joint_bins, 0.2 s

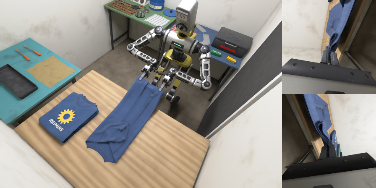R joints 51 37 -77 123 -18 -82 -8, 514 -106 894, 98 0 -22, 22 0 98, 4. L joints 58 34 -84 121 -15 -86 -4, 514 86 894, 97 0 -23, -23 0 -97, 5. Torso joints 317. Base. Camera 1268 308 1841, -53 -28 -80, -55 83 8

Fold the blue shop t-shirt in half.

135 128 137 142 150 114 116 0 136 128 137 142 150 115 118 16 127 128 128 128
